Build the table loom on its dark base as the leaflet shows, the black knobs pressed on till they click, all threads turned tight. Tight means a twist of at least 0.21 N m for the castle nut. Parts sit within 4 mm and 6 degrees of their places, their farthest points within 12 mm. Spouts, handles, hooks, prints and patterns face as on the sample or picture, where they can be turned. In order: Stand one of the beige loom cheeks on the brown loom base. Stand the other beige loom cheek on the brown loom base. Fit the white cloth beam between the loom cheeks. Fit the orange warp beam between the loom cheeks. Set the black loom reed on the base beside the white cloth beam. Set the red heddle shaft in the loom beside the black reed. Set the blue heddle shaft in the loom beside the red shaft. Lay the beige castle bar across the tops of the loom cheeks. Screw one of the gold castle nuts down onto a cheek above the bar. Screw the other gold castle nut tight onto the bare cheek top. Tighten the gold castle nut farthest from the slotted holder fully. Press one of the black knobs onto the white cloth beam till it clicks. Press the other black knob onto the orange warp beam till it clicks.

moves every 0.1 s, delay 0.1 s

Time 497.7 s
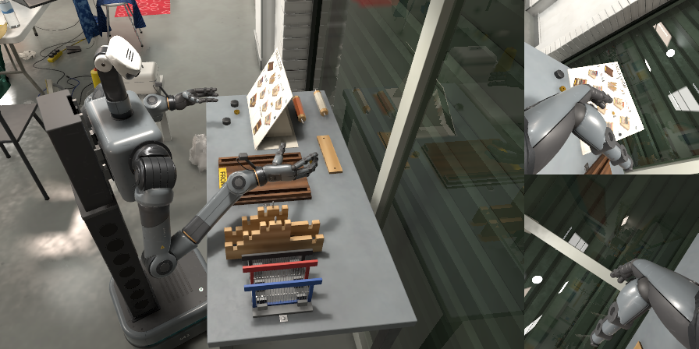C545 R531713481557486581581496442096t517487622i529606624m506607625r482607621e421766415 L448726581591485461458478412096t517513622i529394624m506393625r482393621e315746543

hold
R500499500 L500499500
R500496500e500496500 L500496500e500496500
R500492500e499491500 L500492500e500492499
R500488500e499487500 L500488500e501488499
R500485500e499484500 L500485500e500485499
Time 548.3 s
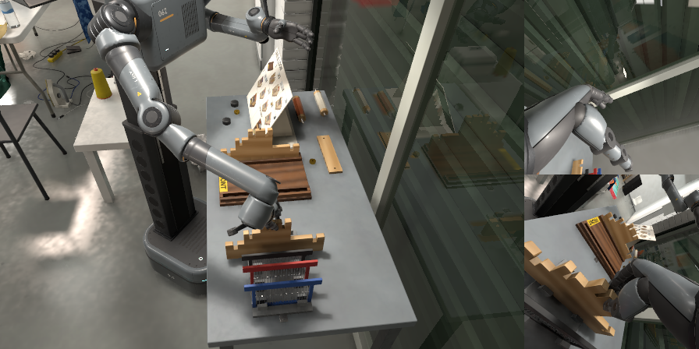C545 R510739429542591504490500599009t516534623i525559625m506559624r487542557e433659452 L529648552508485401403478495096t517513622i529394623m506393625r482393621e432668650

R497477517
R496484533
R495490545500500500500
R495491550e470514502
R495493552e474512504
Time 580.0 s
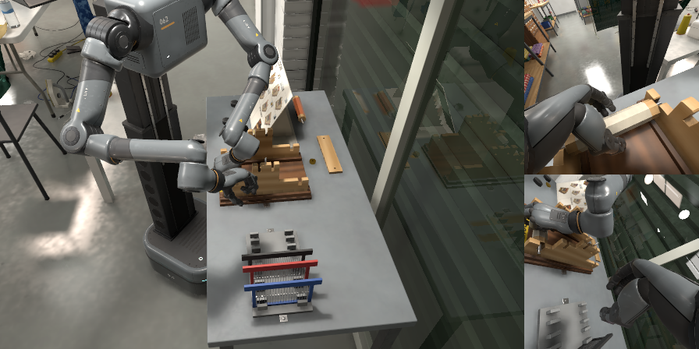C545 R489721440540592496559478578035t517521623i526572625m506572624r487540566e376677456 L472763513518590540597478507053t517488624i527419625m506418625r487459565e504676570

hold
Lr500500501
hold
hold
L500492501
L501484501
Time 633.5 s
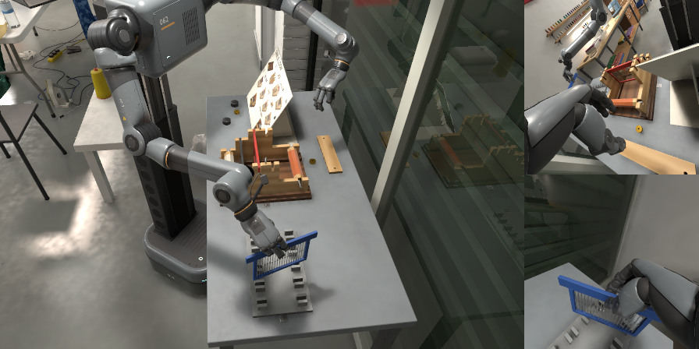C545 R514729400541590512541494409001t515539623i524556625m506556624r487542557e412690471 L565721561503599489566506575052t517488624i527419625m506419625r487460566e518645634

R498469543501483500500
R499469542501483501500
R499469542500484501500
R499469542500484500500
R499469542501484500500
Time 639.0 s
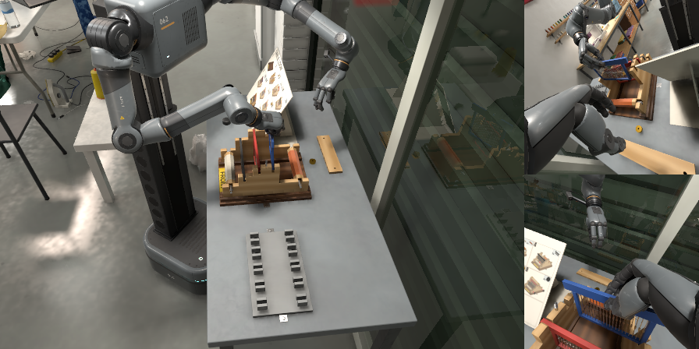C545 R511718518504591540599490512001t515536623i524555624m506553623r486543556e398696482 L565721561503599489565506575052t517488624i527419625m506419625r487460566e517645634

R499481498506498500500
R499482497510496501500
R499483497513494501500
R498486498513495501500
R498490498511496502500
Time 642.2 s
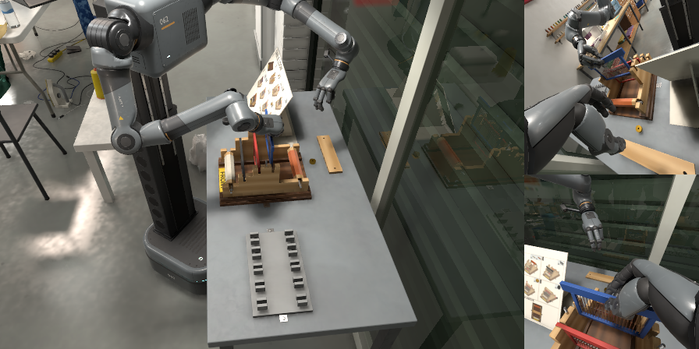C545 R509719518496582557599498510001t514536623i524554624m506554623r486543556e399695479 L565721561503599489565506575052t517488624i527419625m506419625r487460566e517645634

R500522500
R500521501
R499516500
R499511500t514550465m500477484
R500506500
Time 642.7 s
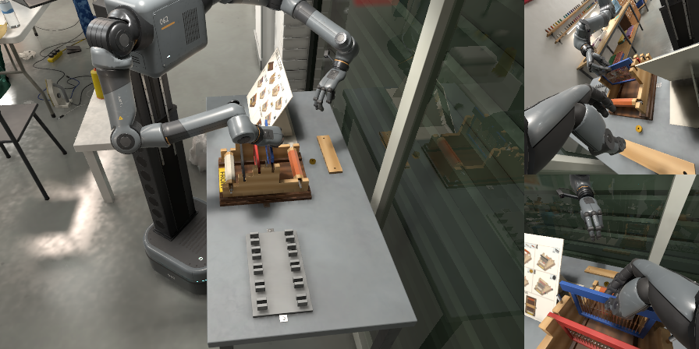C545 R509730518496582557599498510001t514536623i524554624m506554623r486543556e397695480 L565721561503599489565506575052t517488624i527419625m506419625r487460566e517645634

hold
R500500499
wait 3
R500500500
R500501501500499500500
R500501501500498499500
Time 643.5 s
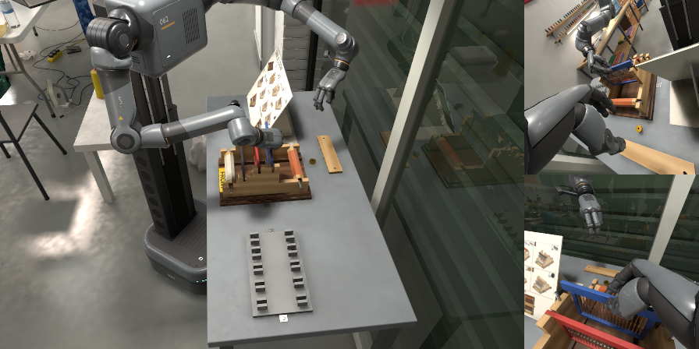C545 R509732517496582557599498510001t515536623i524554624m506553623r486543556e397696481 L565721561503599489565506575052t517488624i527419625m506419625r487460566e517645634

R500501500
R500504500
R500506500
R500506500
R500505500
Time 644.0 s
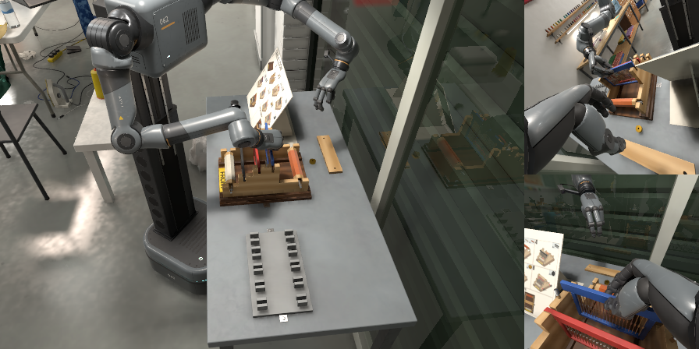C545 R509734518496582557599497512001t515536623i524554624m506553623r486543556e398695480 L565721561503599489565506575052t517488624i527419625m506419625r487460566e517645634

R500504500
hold
hold
hold
R499502500
R499505500
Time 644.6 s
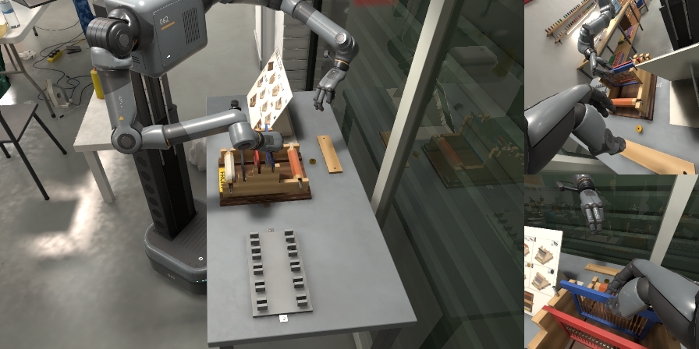C545 R509735518496582557599497512001t515536623i524554624m506553623r486543556e398695481 L565721561503599489565506575052t517488624i527419625m506419625r487460566e517645634

R500509500
R500511500
R500509500
R499507500t509541477i498481490m500482488
R500504500t503515495i499493497m500493496
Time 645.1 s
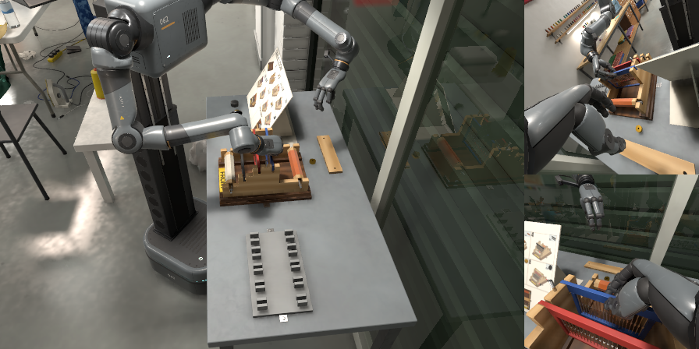C545 R509740518496582557599497512001t515536623i524554624m506553623r486543556e398696481 L565721561503599489565506575052t517488624i527419625m506419625r487460566e517645634

R500501500t500499500i500501500m500501500
Rt500499500i500501500m500501500
Rt500499500i500502500m500502500
Rt500499500i500502500m500502500
Rt501495499i501506500m500506500r500499502
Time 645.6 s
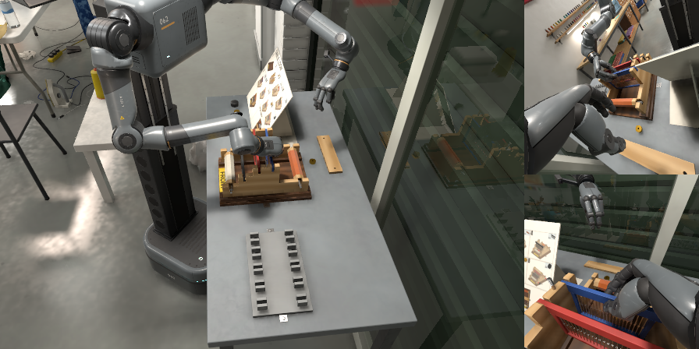C545 R509741518496582557599497512006t515533624i524556624m506555623r486543556e398696481 L565721561503599489565506575052t517488624i527419625m506419625r487460566e517645634

Rt502490499i501511500m500512501r500496504
Rt502492500m500510501r500499506
Rt501496500m500506501r500497508
Rr500500511
Rt500501500r500500510
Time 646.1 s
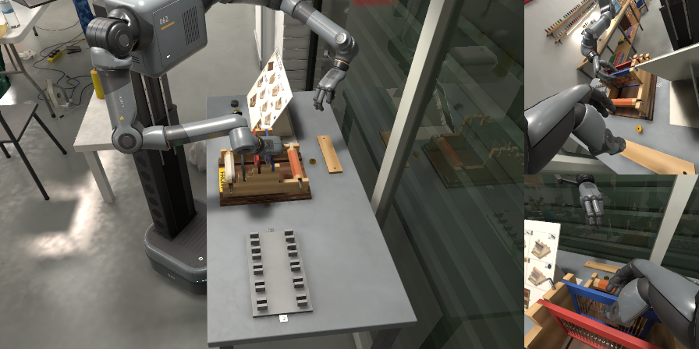C545 R509740517496582557599496512026t517525623i525567624m506567624r487541560e398696481 L565721561503599489565506575052t517488624i527419625m506419625r487460566e517645634

R499502501m500501500r500502509
R499502501
hold
hold
R501495501 L498494496
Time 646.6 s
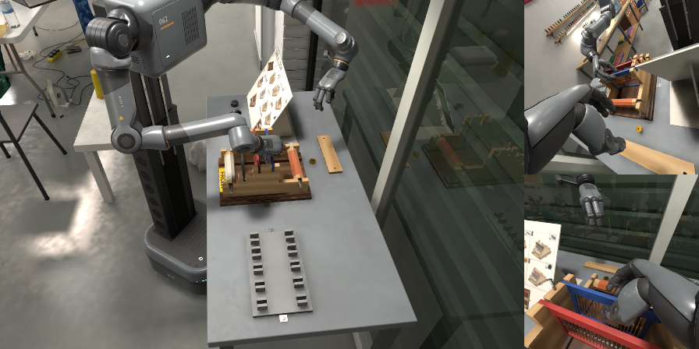C545 R509740517497583556599496512026t517525623i525568624m506568624r487540569e398696481 L565721561503599489565506575052t517488624i527419625m506419625r487460566e517645634

R500486500r500501503e499499501 L495485491
R498476494500501499500r500500498e496499499 L491475485
R494470486498503499500r500499495e491498495 L486467481
R489471473495505499500e485497492 L484463479
R486475463493507499500 L485463478
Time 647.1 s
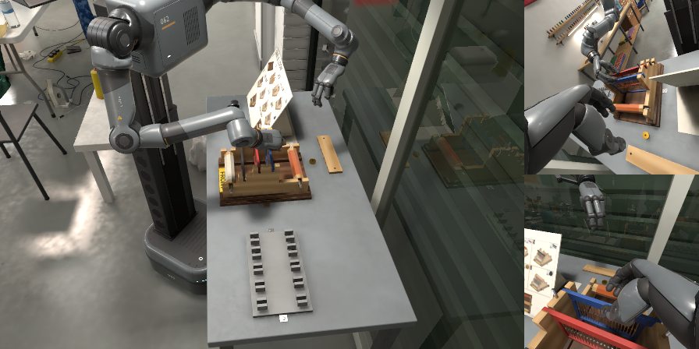C545 R508731515498583555599496510026t517525623i525568624m506568624r487541569e396695480 L561711555503599489565506575052t517488624i527419625m506419625r487460566e517640636

R485478458491509499500 L485464478
R485479457491509498500 L487466479
R484482457491509498500 L490473484
R484485457491509499500 L493482490
R484489456491509499500 L496491495
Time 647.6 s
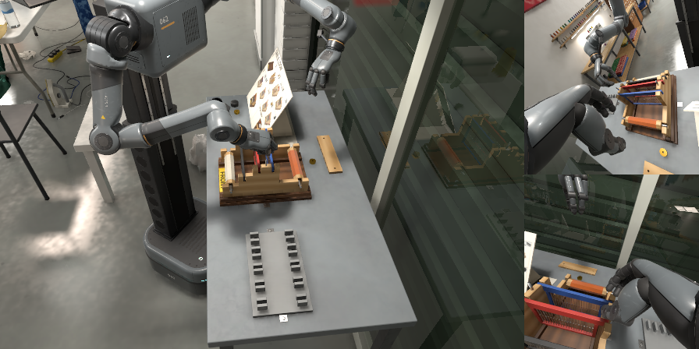C545 R500718492509591541600493494026t517525623i525568624m506568624r487540567e384692475 L554692544503599489565506576052t517488624i527419625m506419625r487460566e519634636

R484493455491509499500
R484496454491509499500 L500500500501500500500
R484499454491509498500
R484499453490509498500
R483499453490509499500
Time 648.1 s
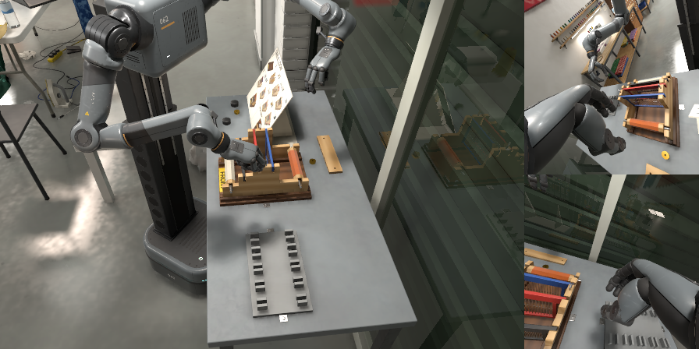C545 R492715466517596522597488478026t517525623i525568624m506568624r487540567e373688473 L553690543503599489565506576052t517488624i527419625m506419625r487460566e519634636

R483498454491510499500
R484497454491510498500
R484496454491509498500
R484496455491509499500
R486496460492508499500
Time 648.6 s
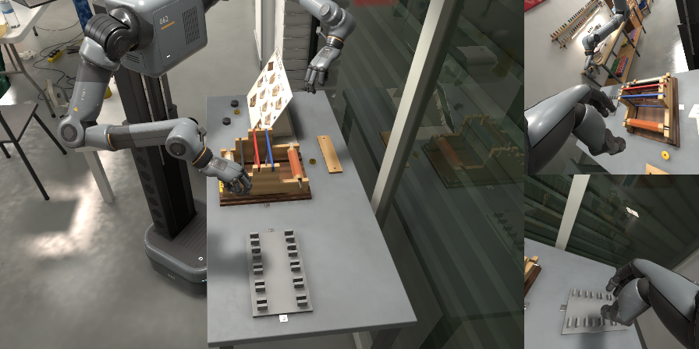C545 R483714439522598502591480464026t517525623i525568624m506568624r487540567e365684473 L553690543503599489565506576052t517488624i527419625m506419625r487460566e519634636

R488497466493507499500
R492498476495505499500
R495499487497503500500
R498499494
hold
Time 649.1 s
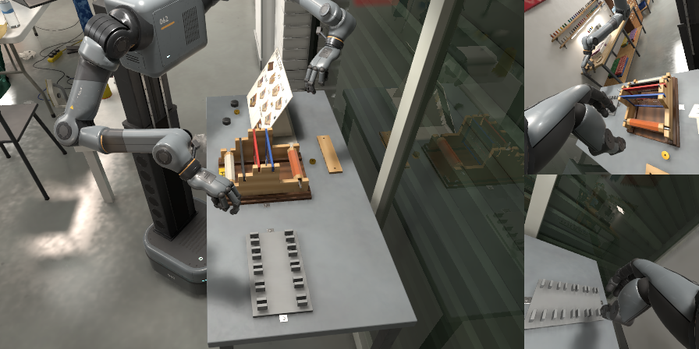C545 R477712422523597489586475456026t517525623i525568624m506568624r487540567e363684473 L553690543503599489565506576052t517488624i527419625m506419625r487460566e519634636

hold
hold
hold
L500500500
R500500501
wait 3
B501500504
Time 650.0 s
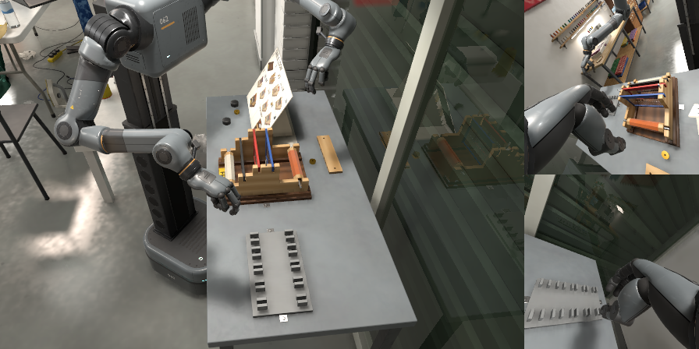C545 R477712422522597488586475456026t517525623i525568624m506568624r487540567e364684473 L553690543503599489565506576052t517488624i527419625m506419625r487460566e519634635

B505500515
B511500531
R503500500 L502501501 B517501548
R505500501 B521501559
L504502502 B523501566
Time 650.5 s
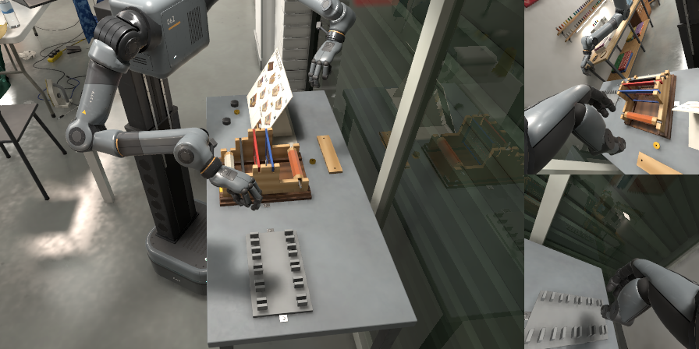C545 R496712427524597491590474466026t517525623i525568624m506568624r487540567e375684467 L558689555505599490557506582052t517488624i527419625m506419625r487460566e516634642

R502500502 B524502568
B524502569
B523501563
B520501552
B515501541
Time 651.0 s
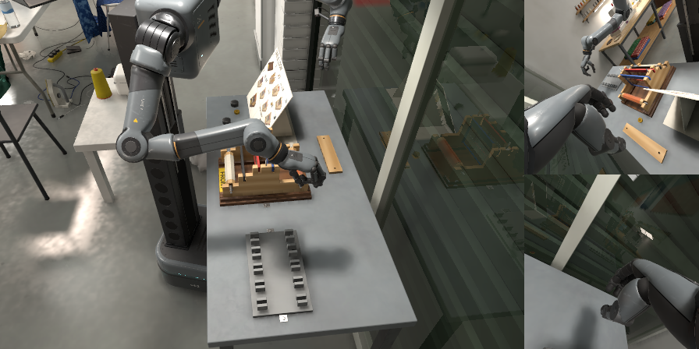C545 R539712448525597497596475489026t517525623i525568624m506568624r487540567e412684456 L567690587507599491534506594052t517488624i527419625m506419625r487460566e504634661

R499500498 B510501528
R497499498500500499500 L498499499 B504500512
R496499498 L497498498 B498500506
B491500514
B485500529
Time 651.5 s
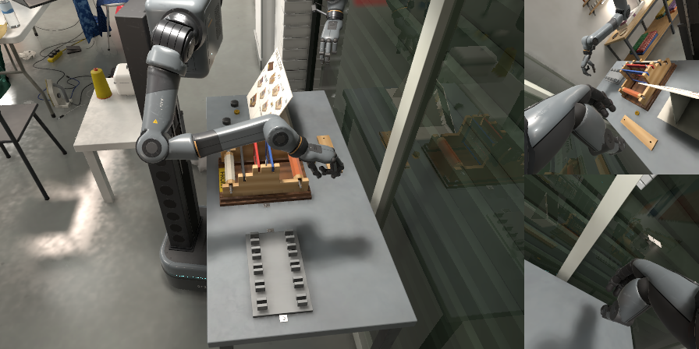C545 R550712455525597499597475497026t517525623i525568624m506568624r487540567e425684454 L567690597507599492527506596052t517488624i527419625m506419625r487460566e498634666

R499498502 B480499544
R499498504 L498500504 B475499555
B471498562
R499499501 B467498568
B465498573
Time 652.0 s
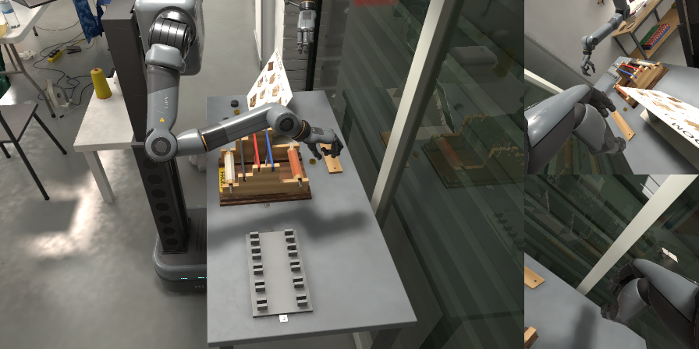C545 R553712481525597504595474515026t517525623i525568624m506568624r487540567e430684455 L543690623508599493508506599052t517488624i527419625m506419625r487460566e466634676

L498498498 B463497575
R499500499 L499499499 B463497576
B464497574
B466498569
B468498563
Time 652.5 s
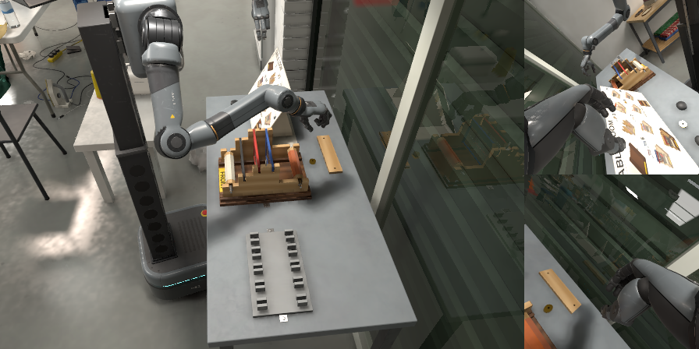C545 R548712518523597511587474542026t517525623i525568624m506568624r487540567e438684459 L498690651510599496480506598052t517488624i527419625m506419625r487460566e410634681

L501500498500500500500 B472498556
B477499547
L502500499 B482499535
R502501499 B487499523
B494499512
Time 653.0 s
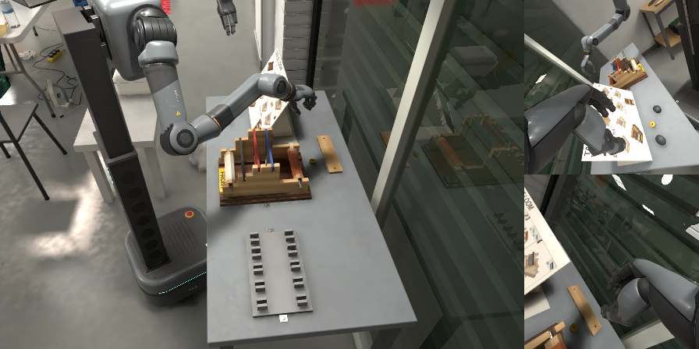C545 R539712540521597515578474557026t517525623i525568624m506568624r487540567e442684462 L465690662511599498462506592052t517488624i527419625m506419625r487460566e370634674

R502501499 L504500500
hold
L502501500
hold
hold
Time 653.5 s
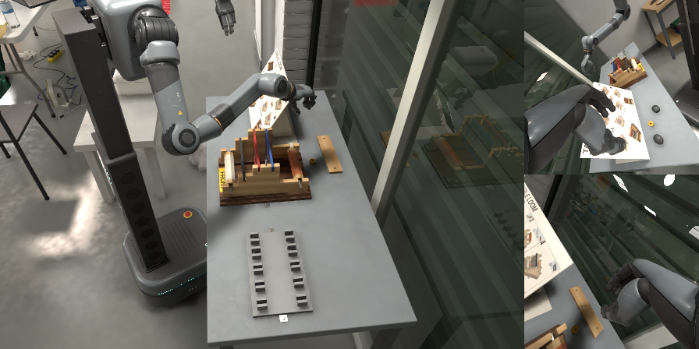C545 R539712541521597515578474558026t517525623i525568624m506568624r487540567e442684462 L465690662511599498461506592052t517488624i527419625m506419625r487460566e366634673

hold
hold
hold
B500500500
R500503500 L500503500
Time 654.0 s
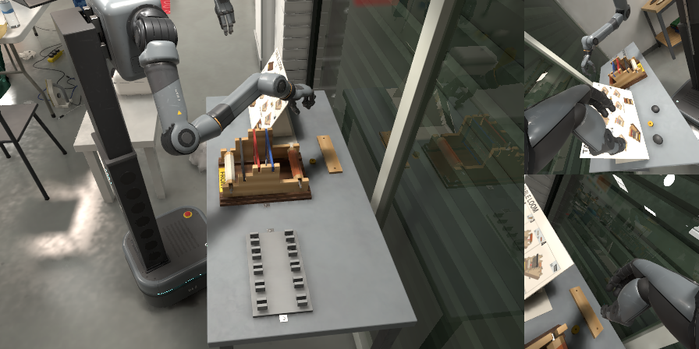C545 R539712541521597515577474558026t517525623i525568624m506568624r487540567e442684462 L465690662511599498461506592052t517488624i527419625m506419625r487460566e366634673

R499509500e500509500 L499510500e500509500
R499517500e500518500 L499517500e500518500
R500520500e500521500 L500519500e500521500
R501516500e501518500 L501516500e500517500
R501508500e501510499 L501509500e500510500
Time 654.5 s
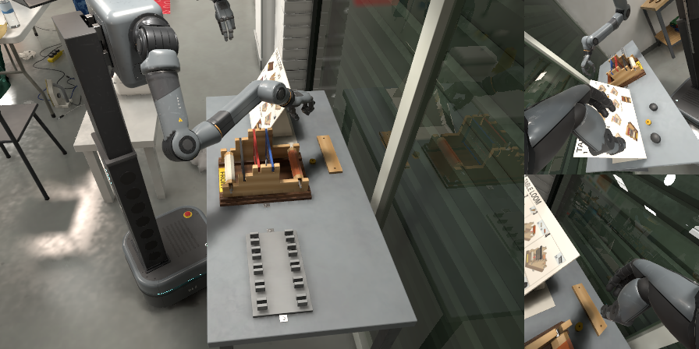C545 R539720541521597515577474558026t517525623i525568624m506568624r487540567e442690462 L464697662511599498461506592052t517488624i527419625m506419625r487460566e366640673

hold
hold
hold
hold
R500501500
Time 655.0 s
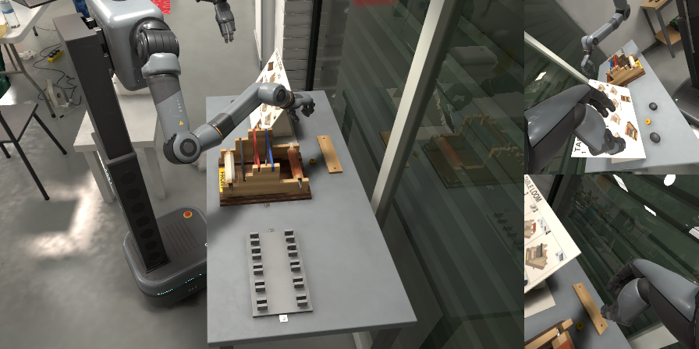C545 R539721541521597515577474558026t517525623i525568624m506568624r487540567e443692462 L464698662511599498461506592052t517488624i527419625m506419625r487460566e366643673

R500502502500500501500
R502504508501501503500e508500502
R504508517502502506500e519498504
R507513525502504509500e529495507
R512516529502506511500e538492510
